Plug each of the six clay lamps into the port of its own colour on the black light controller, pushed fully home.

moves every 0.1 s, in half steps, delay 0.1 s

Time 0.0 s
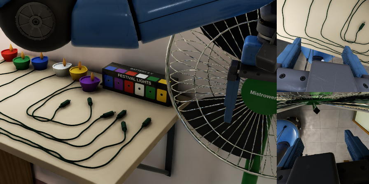C528 R549574360500600500594500466094e470527348 L403574478500600500594500466094e352527416

hold
R491500504
R477502509
R452504515
R428504525
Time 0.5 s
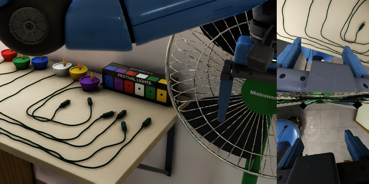C528 R543575362500600500594500466094e466530349 L403574478500600500594500466094e352527417

R414506530
R409506530
R409508533
R412510538
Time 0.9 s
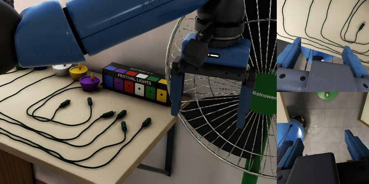C528 R523576369500600500594500466094e449538348 L403574478500600500594500466094e352527417

R414510541501502502500
R416510543501504502500
R417512549500506500500
R420512552500506500500
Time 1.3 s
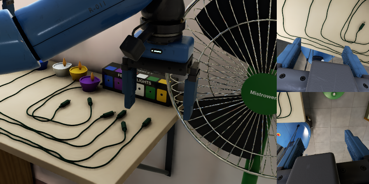C528 R504579379501600500593499463094e434541347 L403574478500600500594500466094e352527417

R420512552501506502500
R421512554501506502500
R423512555501506502500
R425512553501506502500
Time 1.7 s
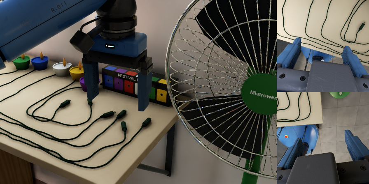C528 R486581391500600500591500459094e425542344 L403574478500600500594500466094e352527417

R438508544
R458506531500502500500
R478504517
R492502506
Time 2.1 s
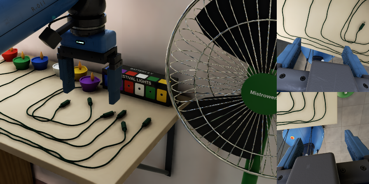C528 R476583399501600499590499457094e423542342 L403574478500600500594500466094e352527417

hold
hold
hold
B504500505
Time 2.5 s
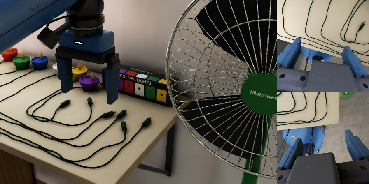C528 R476583399500600500590500457094e423542342 L403574478500600500594500466094e352527417

B511499513
B518498521
B524497527
B528497533
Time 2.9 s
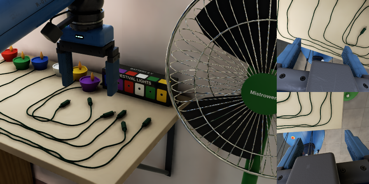C528 R475583411500600500593500463094e426542352 L397574485500600500596500472094e351527422

B531497536
B532498537
B531498536
B528498534
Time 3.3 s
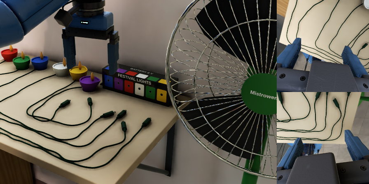C528 R473583437500600500596500473094e429542372 L387574502500600500599500483094e347527433

B524498530
B519498523
B512498515
L500496496 B506499508
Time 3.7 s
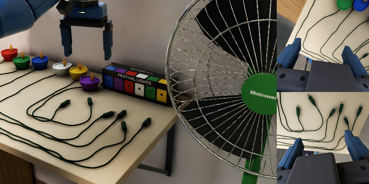C528 R469583453500600499598500481094e431542385 L378575512500600500600500490094e344527440

hold
hold
hold
hold
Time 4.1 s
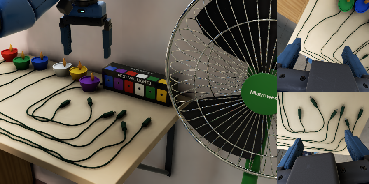C528 R468583453500600500598500481094e431542385 L377574511500600500600500491094e344527440

hold
R499514509500496500460
R498530513500490500460
R497552522500482500460
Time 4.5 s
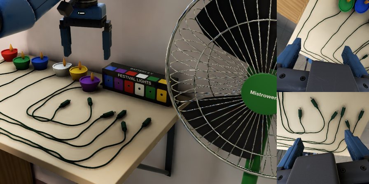C528 R468586455500600500599500485094e431542386 L377574512500600500600500491094e344527440

R494570532500474500500
R493580539500472500460
R493584539502472499460
R495582538503470501500
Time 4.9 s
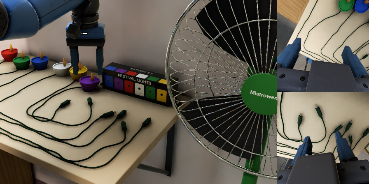C528 R467604463500600499600500505048e433542391 L377574512500600500600500491094e344527440

R496576536503472501500
R495556527502480499500
R495536517500488500500
R498516507500494500500
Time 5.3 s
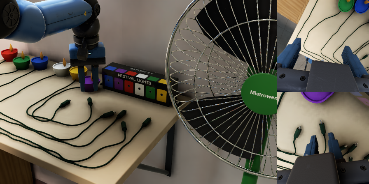C528 R466617469500600499598500521025e436541398 L378574512500600500600500491094e344527440

hold
hold
hold
hold
R500500500
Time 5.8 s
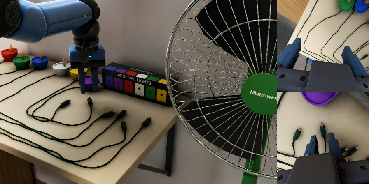C528 R466618469500600500598500522025e436541398 L377574512500600500600500491094e344527440

R500506500
R500518500
R500528500
R500534500500498500500
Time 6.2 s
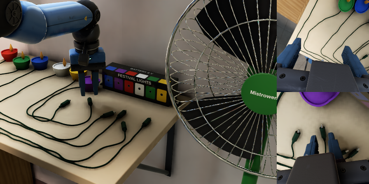C528 R466621469500600500598500522025e436541399 L377574512500600500600500491094e344527440

R501532502
R501526502
R499518498
R499506498
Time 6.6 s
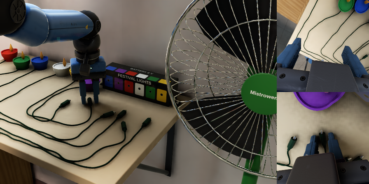C528 R466628469500600500597500523025e437540401 L377574512500600500600500491094e344527440

hold
R500498500500500500474
hold
R500500500
hold
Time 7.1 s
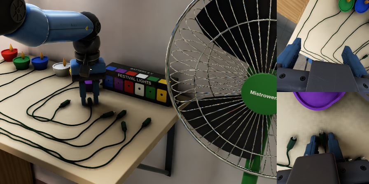C528 R466628469500600500597500523017e437540401 L377574512500600500600500491094e344527440

hold
hold
R500498500
R500484500
R502470499502502499500
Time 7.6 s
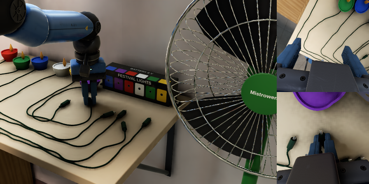C528 R466626470500600500597500523012e437540400 L377574512500600500600500491094e344527440

R512460491502506499500
R526456484500512500500
R544464476500520500500
R561480468500528500500
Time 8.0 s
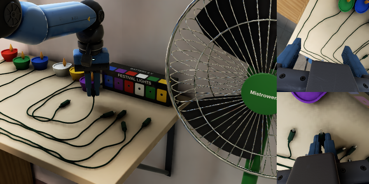C528 R472617466500600501599500514012e436541397 L377574512500600500600500491094e344527440

R570488464502532499500
R571488466502534499500
R568492471502534499500
R568496477501532497500
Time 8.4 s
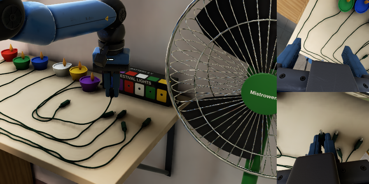C528 R487615459500600503599500488012e439541396 L378574512500600500600500491094e344527440

R568502482499532498500
R566504489502532499500
R568506493502532499500
R567506497502532499500
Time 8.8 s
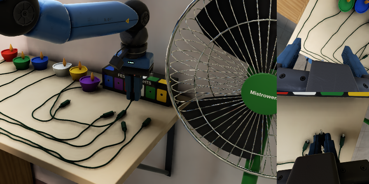C528 R502616456501600503593500463012e446539400 L377574512500600500600500491094e344527440

R557510505502526499500
R546514515501516497500
R531516521499508498500
R518514521
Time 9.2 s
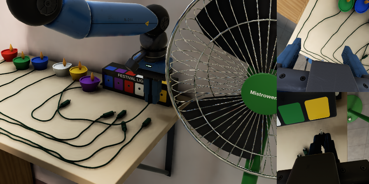C528 R513619459502600503587500451012e455536406 L378574512500600500600500491094e344527440

R507508514
hold
hold
R499498498
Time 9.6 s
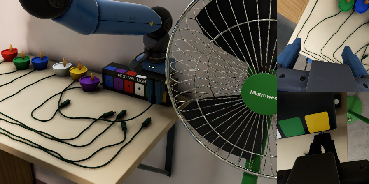C528 R514621461502600503587500451012e457534408 L377574512500600500600500491094e344527440

hold
hold
hold
R499500498
hold
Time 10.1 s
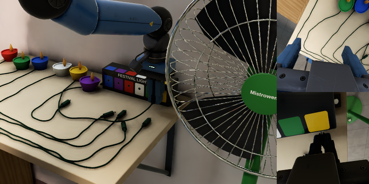C528 R514621461502600503587500451012e457535408 L377574512500600500600500491094e344527440

hold
hold
R505498507
R509500514
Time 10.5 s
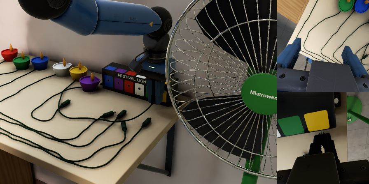C528 R514620461502600503587500451012e457534409 L377574512500600500600500491094e344527440

R510500516
R510498516
R508498516
R511498517
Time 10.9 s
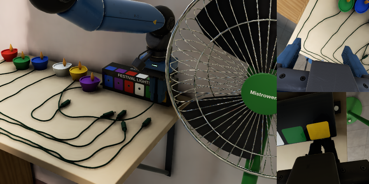C528 R516621463502600502587500450012e460532412 L377574511500600500600500491094e344527440

R514498522
R517498528
hold
hold
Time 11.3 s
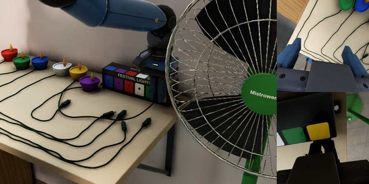C528 R516621463500600500587500450012e462530414 L377574511500600500600500491094e344527440

R520500531511500494500
R521500535514500493500
R522500537514500491500
hold
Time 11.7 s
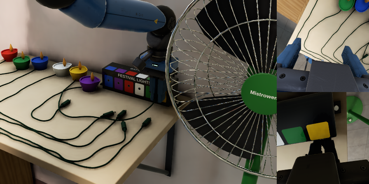C528 R516621463502600503587500450012e461531413 L377574510500600500600500491094e344527440

hold
R525500540511498494500
R526500544
hold
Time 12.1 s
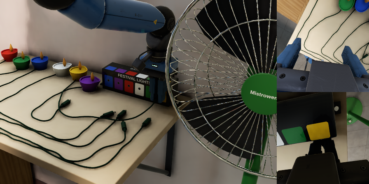C528 R516621464502600504587500450013e462531413 L377574510500600500600500491094e344527440

hold
hold
R527498546512500491500
R528498549514500491500
hold
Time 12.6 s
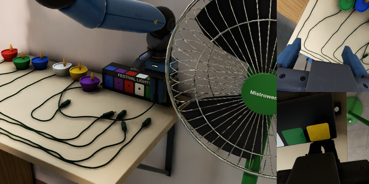C528 R516621464502600504587500450013e462531413 L377573510500600500600500491094e344527440

hold
hold
R521494535505498496500
R514494522498498501500
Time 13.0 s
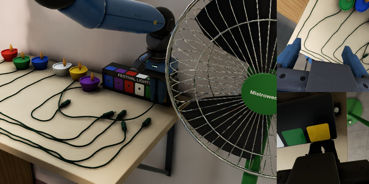C528 R516621464503600505587500450012e462531414 L377573510500600501600500491094e344527440

R501496504491500505500
R494498496491500505500
R495498498495498504500
R496500501
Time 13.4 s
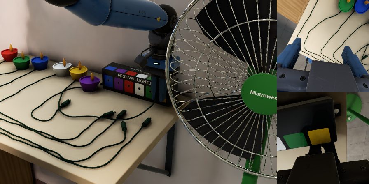C528 R517621465499600498587499450012e464530416 L377574512500600500600500491094e344527440

R498500505
R500500506
R501500508
R503500509
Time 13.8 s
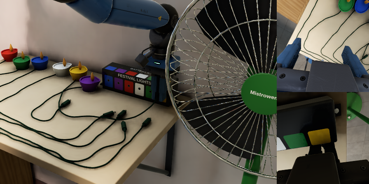C528 R517621465499600497587500451012e465528417 L377574511500600500600500491094e344527440

hold
hold
hold
R507500514506500498500
R509500518507500495500
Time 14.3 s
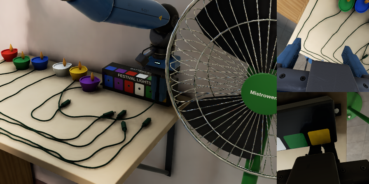C528 R517621465498600497587500451012e465528417 L377574511500600500600500491094e344527440

R511500519507500495500
hold
hold
R506500511502500499500
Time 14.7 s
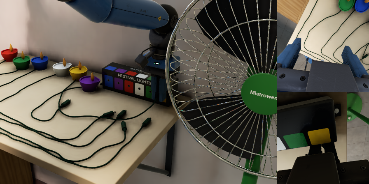C528 R517621465499600498587500450012e465528417 L377574511500600500600500491094e344527440

R501500504500500500510
R501500502500500500507
hold
hold
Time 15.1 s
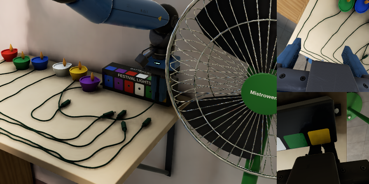C528 R517621465499600497587500450012e464529416 L377574512500600500600500491094e344527440

hold
hold
R500502500502500499500
R498502494509500495500
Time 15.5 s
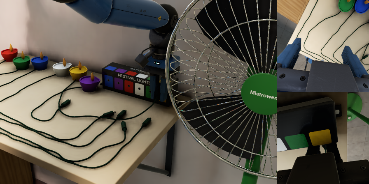C528 R517621465499600498587500451019e464529416 L377574512500600500600500491094e344527440

R494500489514500493500
R495500491511500494500
hold
hold
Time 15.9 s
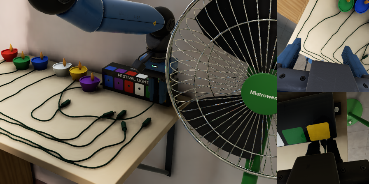C528 R516621464503600506587500451019e459533410 L377574512500600500600500491094e344527440

R500500500500500500481
hold
hold
hold
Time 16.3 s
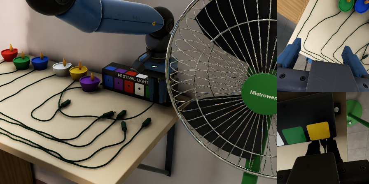C528 R516621464503600506587500451019e459533410 L378574512500600500600500491094e344527440

hold
hold
R500500500498500501500
R501498502495500504500
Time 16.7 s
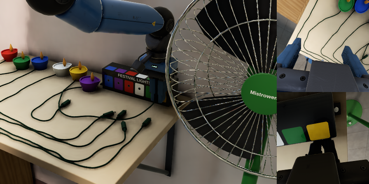C528 R516621464503600506587500450012e459533411 L377574512500600500600500491094e344527440

R501496504491500505500
R503496509
R507496512
R511496517504500499500
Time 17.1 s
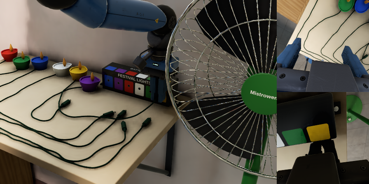C528 R516621464500600500587500450012e462531414 L377574511500600500600500491094e344527440

R512496521
R512494521505500496500
hold
hold
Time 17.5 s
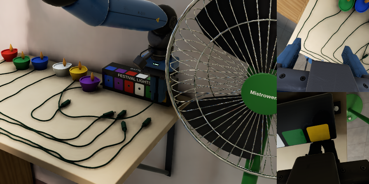C528 R516621464500600500587500450012e463530414 L377574511500600500600500491094e344527440

hold
R515494524507498495500
R517494528
R517494530509500495500
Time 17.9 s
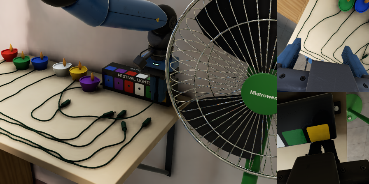C528 R516621464500600500587500450012e463530415 L377574511500600500600500491094e344527440

R518492532
R518492532
R517492530
hold
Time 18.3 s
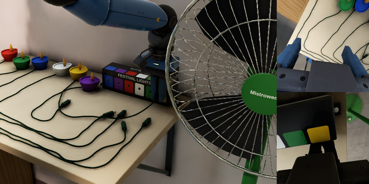C528 R517621465500600500587500450012e463530415 L377574511500600500600500491094e344527440

hold
R507496514506498498500
R501500502502498499512
R500500500
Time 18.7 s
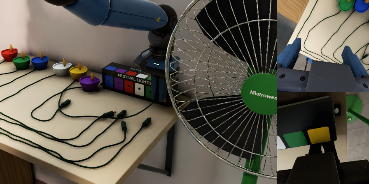C528 R517621465500600501587500450012e463530415 L377574511500600500600500491094e344527440

hold
R499500503502500499500
hold
hold
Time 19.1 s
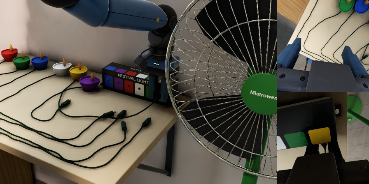C528 R516621465500600501587500451024e462531414 L377574512500600500600500491094e344527440

hold
R497488497
R494476494500500500493
R476476485
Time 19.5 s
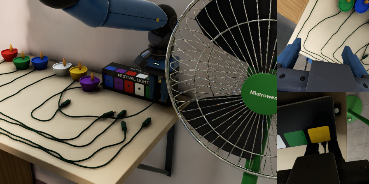C528 R516619464500600501587500451024e460532412 L378574512500600500600500491094e344527440

R453482475
R433494469
R424504466498498501500
R422510466
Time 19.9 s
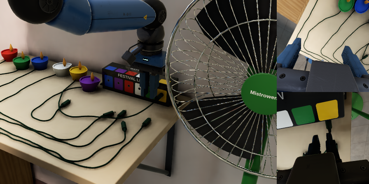C528 R505616459501600501587500451017e448538402 L377574512500600500600500491094e344527440

R427510469
R445508477
R467504484
R485502493
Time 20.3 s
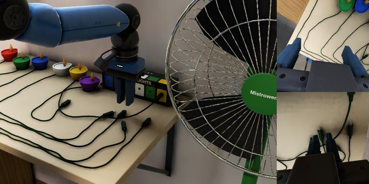C528 R491618453501600500587500451017e439541394 L377574512500600500600500491094e344527440

hold
hold
R500512500
R501524497
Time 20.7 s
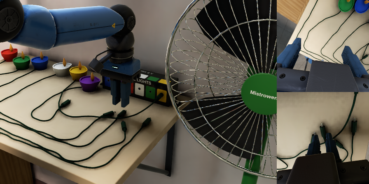C528 R490619452500600500587500451017e438541394 L378574512500600500600500491094e344527440

R501530497
R502532499500502500500
R500528500
R499522498
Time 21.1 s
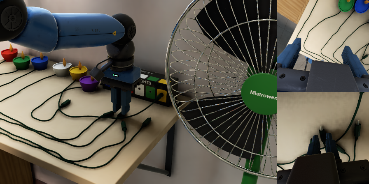C528 R490625452500600500587500451017e440541395 L377574512500600500600500491094e344527440

R500512500
R500502500
hold
R499498498500500500483
